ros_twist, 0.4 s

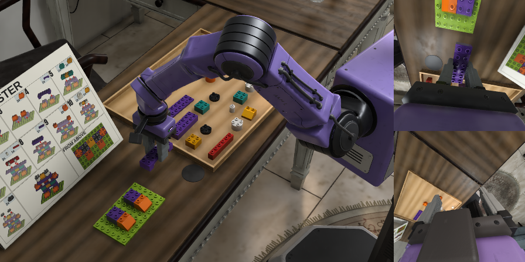R 594 -303 301, 0 0 -100, -52 -85 0, 94. L 421 419 75, 0 -1 -100, 98 21 0, 30. Camera -311 977 1069, 51 -49 -71, -69 -73 0

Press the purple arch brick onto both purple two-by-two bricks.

right_twist: {linear: {x: 0.000, y: 0.000, z: 0.000}, angular: {x: 0.00, y: 0.00, z: 0.00}}
right_gripper: {position: 0.094}
left_twist: {linear: {x: -0.067, y: 0.229, z: -0.004}, angular: {x: 0.01, y: -0.01, z: 0.02}}
left_gripper: {position: 0.001}
